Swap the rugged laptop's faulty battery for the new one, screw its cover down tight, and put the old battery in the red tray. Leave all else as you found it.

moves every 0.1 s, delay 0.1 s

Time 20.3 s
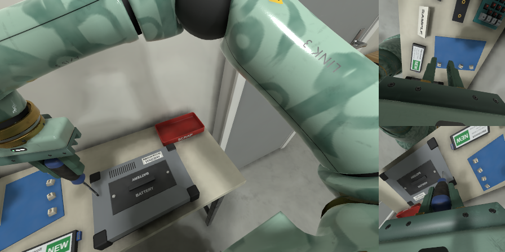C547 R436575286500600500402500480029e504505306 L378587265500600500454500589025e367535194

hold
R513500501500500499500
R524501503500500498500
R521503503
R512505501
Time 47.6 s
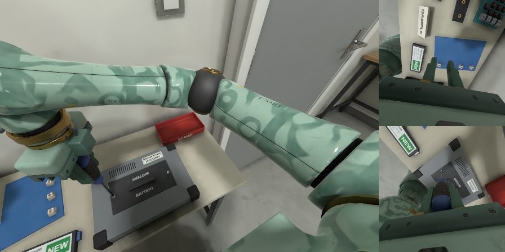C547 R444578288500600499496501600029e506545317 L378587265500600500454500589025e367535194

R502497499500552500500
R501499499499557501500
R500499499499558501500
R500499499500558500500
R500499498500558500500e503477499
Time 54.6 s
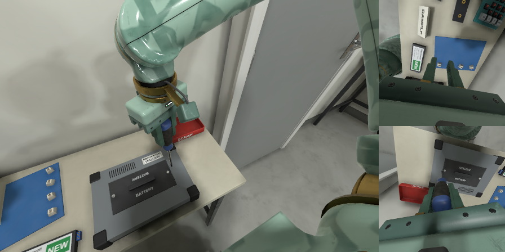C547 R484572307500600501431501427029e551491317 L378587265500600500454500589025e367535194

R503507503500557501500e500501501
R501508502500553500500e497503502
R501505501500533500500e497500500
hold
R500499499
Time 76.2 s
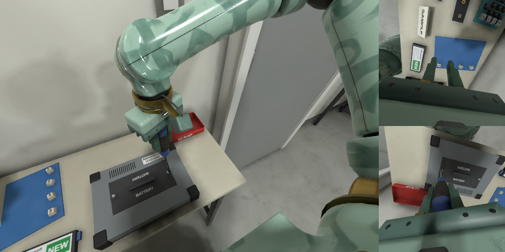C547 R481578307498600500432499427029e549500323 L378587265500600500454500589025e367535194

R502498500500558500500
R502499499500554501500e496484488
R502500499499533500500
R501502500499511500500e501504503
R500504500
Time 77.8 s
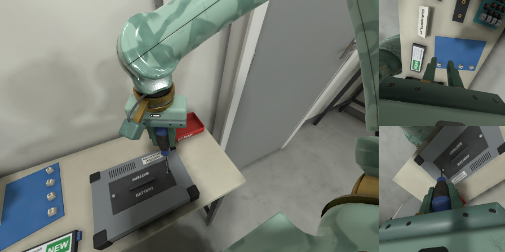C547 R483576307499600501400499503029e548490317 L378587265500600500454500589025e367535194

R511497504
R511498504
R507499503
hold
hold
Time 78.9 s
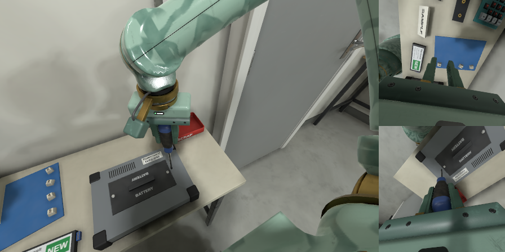C547 R483576307500600505400500503029e547489315 L378587265500600500454500589025e367535194

R498506500
R500506500
R500506499
R500506499
R501504500
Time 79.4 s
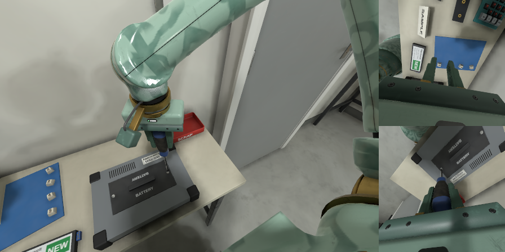C547 R481579307500600505400500503029e544490316 L378587265500600500454500589025e367535194

hold
hold
hold
R500503500501477499500
R499503499501453499500
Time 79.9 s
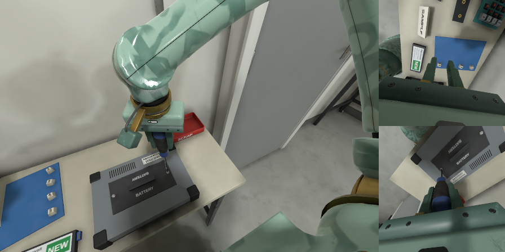C547 R481579307500600505400500503029e544490316 L378587265500600500454500589025e367535194

R499503500500444500500
R500503500500444500500
R500503499500444500500
R500503499500443500500
R500502499500443500500
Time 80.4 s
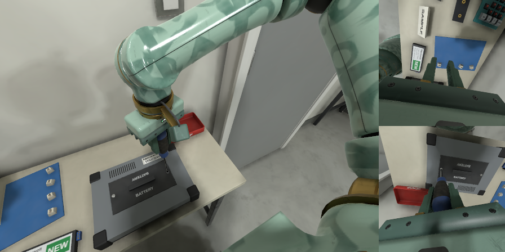C547 R480580306496600504443501418029e549503325 L378587265500600500454500589025e367535194

R501502499500444500500
R501502499500444500500
R501502498500444500500
R501502499500444500500
R501502499500444500500
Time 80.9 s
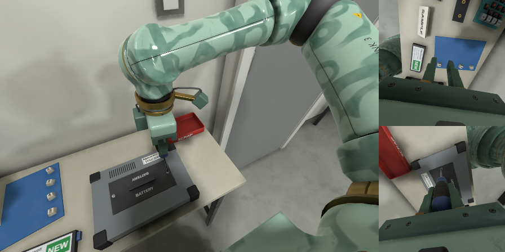C547 R480580306495600498545501411029e551516330 L378587265500600500454500589025e367535194

R502502499500443500500
R502501499500443500500
R502501499500444500500
R501501499500444499500
R501501499500444499500
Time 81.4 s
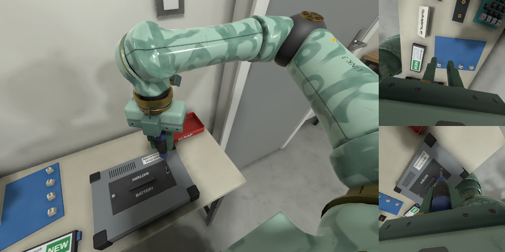C547 R481580306499600495600501496029e550527332 L378587265500600500454500589025e367535194

R502501500500443500500
R502501500500444500500e493524501
R502501500500444500500
R501501500500444499500
R501501500500450499500
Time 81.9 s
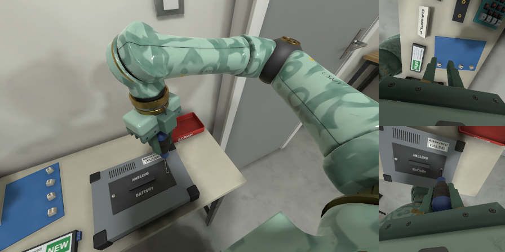C547 R481580306504600498551500586029e545537333 L378587265500600500454500589025e367535194

R501497500499481500500
R501494500499516500500
R501494499500540500500
R500497498500553501500e507483500
R499499498500557501500
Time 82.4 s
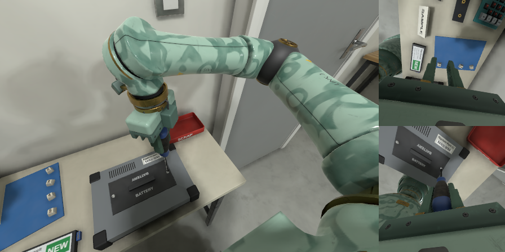C547 R481578306505600498541500591029e545536333 L378587265500600500454500589025e367535194

R500499500500558500500
R500499500499558500500
R499499499499558501500
R499499499500558501500
R500499500500558500500
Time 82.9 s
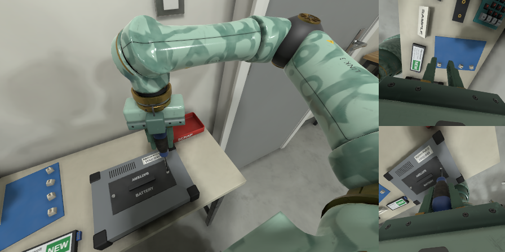C547 R481578306500600495600501503029e550526332 L378587265500600500454500589025e367535194

R500499500500558500500e504482496
R499499500500558500500
R499499500499558501500
R500499500499558501500
R500499501500558500500
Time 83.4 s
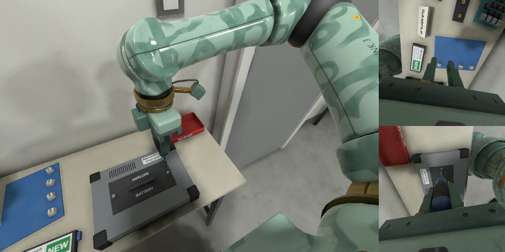C547 R480578306495600498547501412029e552514329 L378587265500600500454500589025e367535194

R500498501500558500500
R500498500500558501500
R501499500499558501500
R501499500499558500500
R501499500499559500500
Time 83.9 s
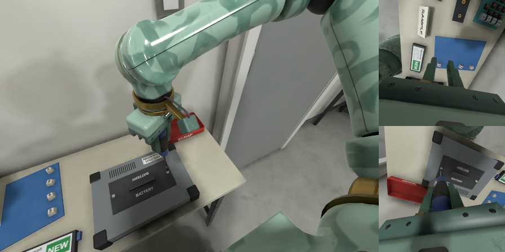C547 R480578306495600504441500419029e549500323 L378587265500600500454500589025e367535194

R501499500500559501500
R501499500500554501500
R501500500500533500500
R500502500500511500500
R500504500
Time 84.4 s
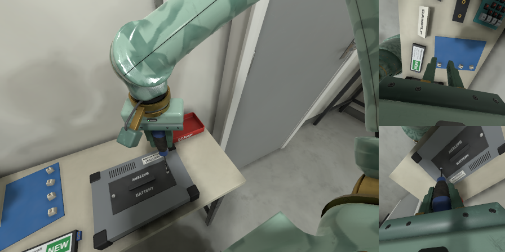C547 R481578307500600506400500502029e544488314 L378587265500600500454500589025e367535194

R501505500
hold
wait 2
R500502500
R500503500
hold
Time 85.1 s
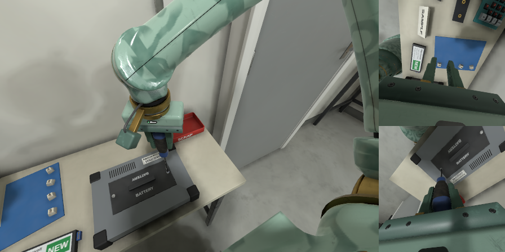C547 R481580307500600505400500503029e543489315 L378587265500600500454500589025e367535194

R501504500
hold
hold
R500503499500476500500
R499503499500452499500
R499503500500444499500
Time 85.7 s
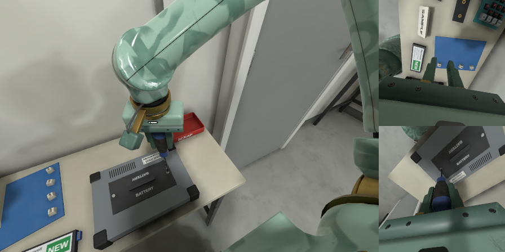C547 R481580307499600506401500489029e544490316 L378587265500600500454500589025e367535195

R500503499500444500500
R500503499500443500500
R500503499500443500500
R500503499500443500500
R501503499500444500500
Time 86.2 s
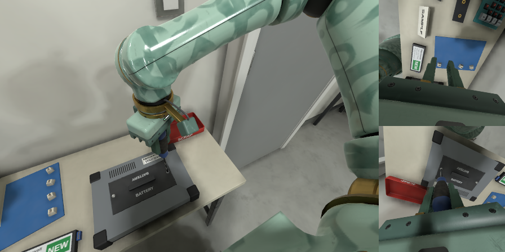C547 R480580306495600503462501408029e549504325 L378587265500600500454500589025e367535194

R501503499500444500500
R501503499500443500500
R501503499500443500500
R502503499500443500500
R502503499500443500500
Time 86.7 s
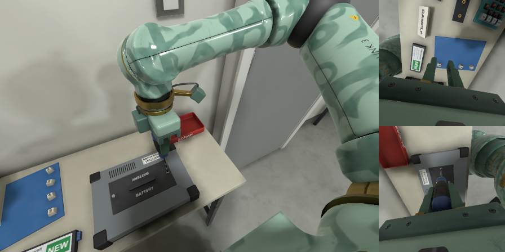C547 R480579306496600497562500422029e551517330 L378587265500600500454500589025e367535194

R502503500500444500500
R502503500500444500500
R502503500500443500500
R502503500500443500500
R502503501500443500500
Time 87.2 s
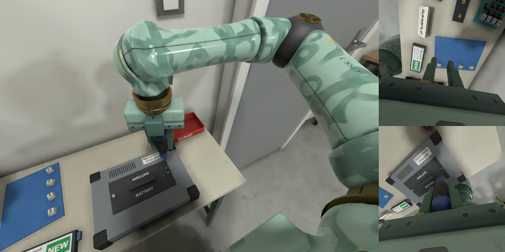C547 R481579306500600495598500517029e549528332 L378587265500600500454500589025e367535194

R501503501500443500500
R501503501500444500500
R501503501500443500500
R501502501500449500500
R501499500500480500500e498509500
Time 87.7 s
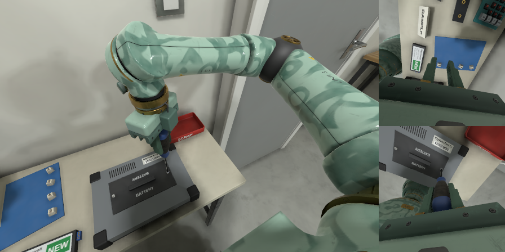C547 R481579306505600498532500595029e545537333 L378587265500600500454500589025e367535194

R501495500500515500500
R500495499500539500500
R500497498500552500500
R500498499500557501500
R500499499500558501500e509484499
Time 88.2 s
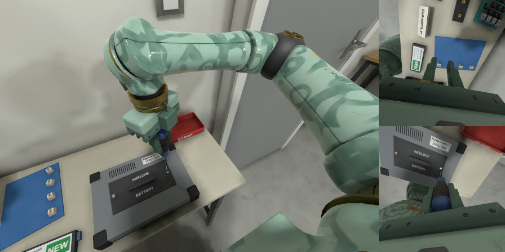C547 R481578306504600497560500580029e546532333 L378587265500600500454500589025e367535194

R500499499499558501500
R499499499499558501500
R499499499500558500500
R499499499500558500500
R499499499500558500500
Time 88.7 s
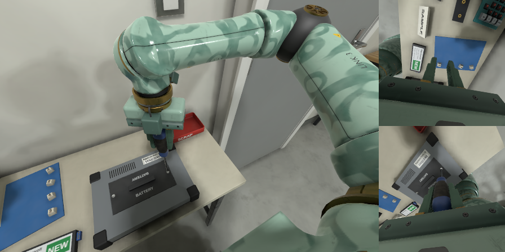C547 R481578306498600495598501481029e550522332 L378587265500600500454500589025e367535194

R499499500499558500500
R499499500499558501500
R500499501500558501500
R500499501500558500500
R500499500499558500500
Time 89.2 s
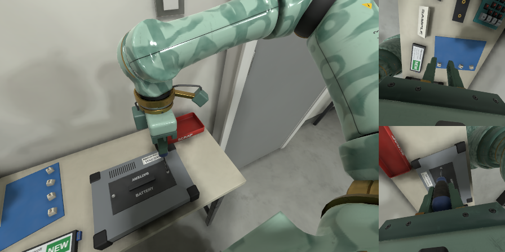C547 R480578306494600499526501403029e551510328 L378587265500600500454500589025e367535194

R500499500499558501500
R500499501500558501500
R501499501500558500500
R501499501499558500500
R501499501500558501500
